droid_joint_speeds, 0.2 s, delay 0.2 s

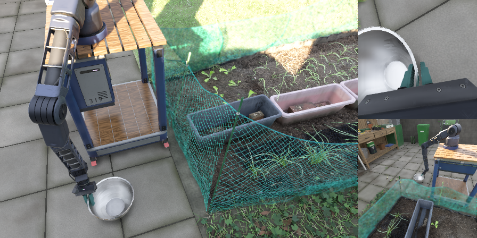R joints 24 116 -5 74 -26 -45 15, 632 -285 92, 56 4 -83, -16 -98 -15, 17. Camera 1396 -17 1478, -65 22 -73, 31 95 1

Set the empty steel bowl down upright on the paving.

[0.00, 0.00, 0.00, 0.00, 0.00, 0.00, 0.00, 1.00]
